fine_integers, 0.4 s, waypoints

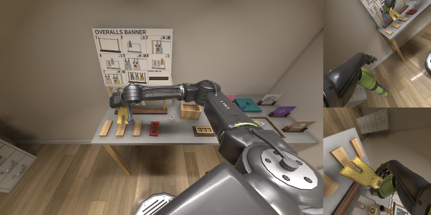R 585 -70 150, 57 -31 -76, 46 89 -2, 45, tips 15 15 124, 21 75 126, 4 75 125, -12 74 122, -28 72 109. L 328 483 239, 0 -1 -100, -81 58 -1, 96, tips 15 12 123, 21 -106 124, 4 -106 125, -13 -107 122, -28 -104 102. Base. Head -30 44. Camera 94 -38 564, 62 -36 -69, -49 -87 0
58464,-7040,14989,5680,23849,-2404,4451,1526,1536,12448,2110,7523,12553,384,7450,12524,-1238,7359,12169,-2768,7179,10948,32768,48306,23903,14324,-27945,174,9600,1505,1200,12308,2109,-10565,12424,399,-10618,12530,-1253,-10690,12154,-2814,-10436,10222,0,0,0,-5166,7674

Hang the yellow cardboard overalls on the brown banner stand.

54651,-17951,16663,4412,18562,-3681,2951,1527,2602,12284,2088,6816,12411,390,7160,12469,-1222,7174,12202,-2759,7164,10947,32761,48301,23915,14329,-27953,154,9600,1505,1200,12308,2109,-10565,12424,399,-10618,12530,-1253,-10691,12154,-2814,-10436,10222,17,-4,-2,-5161,7671
